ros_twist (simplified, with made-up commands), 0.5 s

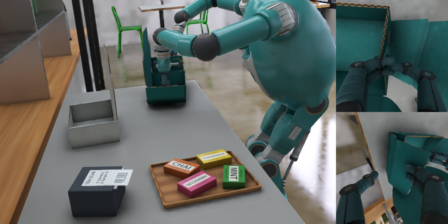R 485 -177 120, 28 55 -79, -16 83 53, 60, tips 0 -39 146, 12 37 147, -12 38 147. L 512 137 58, 2 -2 -100, 1 100 -2, 0, tips 0 7 129, 12 -2 129, -12 -1 128. Base. Camera 443 1693 550, 4 -93 -35, -100 -1 -8

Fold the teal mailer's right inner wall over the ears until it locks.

right_twist: {linear: {x: -0.003, y: 0.117, z: -0.016}, angular: {x: -0.21, y: 0.02, z: -0.07}}
right_gripper: {position: 0.060}
right_thumb: {thumb_x: 0.000, thumb_y: 0.000, thumb_z: 0.000}
right_index: {index_x: 0.000, index_y: 0.000, index_z: 0.000}
right_middle: {middle_x: 0.000, middle_y: 0.000, middle_z: 0.000}
left_twist: {linear: {x: 0.000, y: 0.000, z: -0.005}, angular: {x: 0.00, y: 0.00, z: 0.00}}
left_gripper: {position: 0.000}
left_thumb: {thumb_x: 0.000, thumb_y: 0.000, thumb_z: 0.000}
left_index: {index_x: 0.000, index_y: 0.000, index_z: 0.000}
left_middle: {middle_x: 0.000, middle_y: 0.000, middle_z: 0.000}
cmd_vel: {linear: {x: 0.000, y: 0.000}, angular: {z: 0.000}}
